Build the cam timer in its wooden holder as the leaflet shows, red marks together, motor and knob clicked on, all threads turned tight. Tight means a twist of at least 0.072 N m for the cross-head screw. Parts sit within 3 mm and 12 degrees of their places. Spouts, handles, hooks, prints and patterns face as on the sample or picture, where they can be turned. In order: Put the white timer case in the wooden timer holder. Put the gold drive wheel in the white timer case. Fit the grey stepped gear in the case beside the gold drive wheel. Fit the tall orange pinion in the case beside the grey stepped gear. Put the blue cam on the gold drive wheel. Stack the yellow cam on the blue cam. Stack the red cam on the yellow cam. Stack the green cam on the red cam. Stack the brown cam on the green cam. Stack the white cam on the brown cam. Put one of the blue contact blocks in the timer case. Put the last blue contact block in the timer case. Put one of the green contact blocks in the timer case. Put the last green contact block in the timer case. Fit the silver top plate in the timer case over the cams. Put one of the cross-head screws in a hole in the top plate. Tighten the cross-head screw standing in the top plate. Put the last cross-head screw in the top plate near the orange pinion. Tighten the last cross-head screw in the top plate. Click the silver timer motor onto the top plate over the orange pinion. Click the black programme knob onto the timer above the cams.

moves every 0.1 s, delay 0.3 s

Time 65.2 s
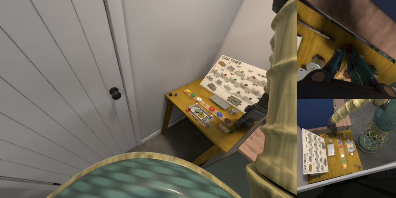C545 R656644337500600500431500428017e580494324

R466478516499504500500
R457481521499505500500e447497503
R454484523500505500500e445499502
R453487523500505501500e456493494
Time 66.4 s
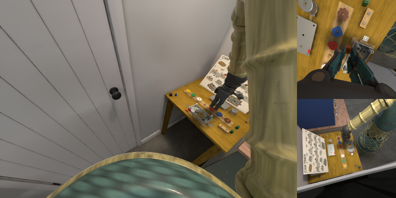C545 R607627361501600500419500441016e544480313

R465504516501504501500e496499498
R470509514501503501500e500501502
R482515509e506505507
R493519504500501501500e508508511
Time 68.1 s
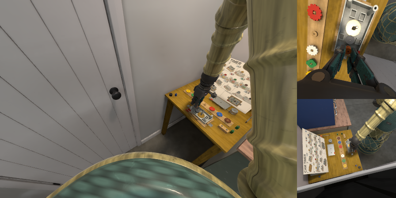C545 R586636372500600500415500448016e544481315

R500508500
R500508500
R500508500
R500507500
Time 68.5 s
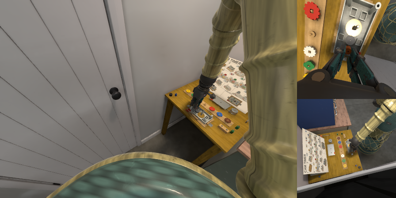C545 R586640372500600499415500448016e545484317

R500504500
hold
hold
R500501500500500500510
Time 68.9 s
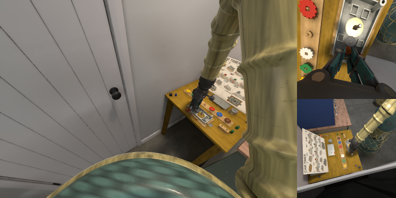C545 R586643372500600499415500448016e546485319

R500501500500500499506
hold
hold
hold
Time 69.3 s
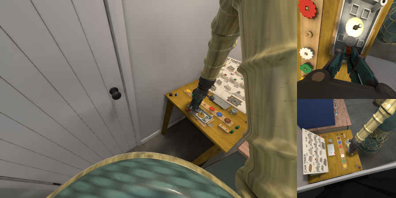C545 R586643372501600500415500448026e546485319

R500501500500500501495
R500502500
hold
R499499500
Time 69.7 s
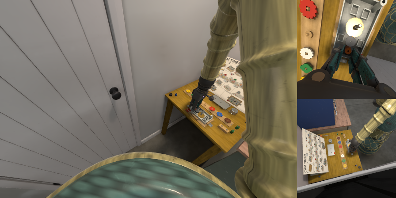C545 R586643372501600499415501448021e546485319

R499495500
R499485500
R501472499
R510468496501500500500
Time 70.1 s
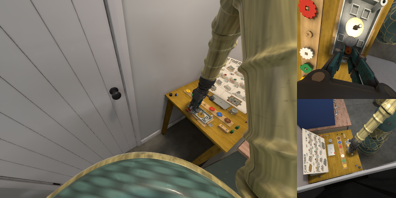C545 R586642372500600499415500448021e546484318

R527472492503500501500
R541482489504500503500e545482482
R549493487505500504500e560487484
R550501487505500503529e562493486
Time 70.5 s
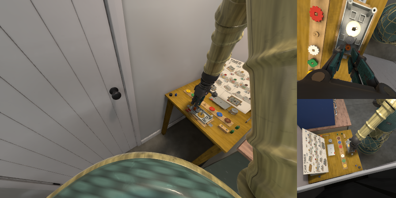C545 R591630370500600502415501448021e548477310

R548505487505500503500e561498487
R543509488505500503500e558501489
R540514489504500502500e554506491
R533519491503500501500
